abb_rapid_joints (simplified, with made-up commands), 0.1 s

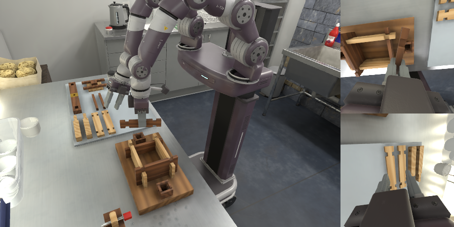R joints -7 25 53 84 -3 -11 -83, 512 -130 116, 48 7 -88, 88 4 48, 42. L joints -11 34 23 92 0 30 -11, 463 108 165, 0 0 -100, -39 -92 0, 11. Torso joints 793. Base. Camera 714 712 673, -43 -69 -58, -86 50 4
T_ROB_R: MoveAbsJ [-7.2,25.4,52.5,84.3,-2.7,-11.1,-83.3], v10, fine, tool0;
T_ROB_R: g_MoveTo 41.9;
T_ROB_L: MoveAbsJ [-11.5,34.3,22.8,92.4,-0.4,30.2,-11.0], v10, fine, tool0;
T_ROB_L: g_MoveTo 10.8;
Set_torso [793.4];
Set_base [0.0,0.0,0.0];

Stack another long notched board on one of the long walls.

T_ROB_R: MoveAbsJ [-3.9,34.5,42.4,77.5,1.1,9.7,-86.4], v500, fine, tool0;
T_ROB_L: MoveAbsJ [-9.6,34.4,23.3,92.6,-0.4,29.5,-3.9], v100, fine, tool0;
T_ROB_L: g_MoveTo 0.0;
Set_base [0.0,-0.2,0.0];
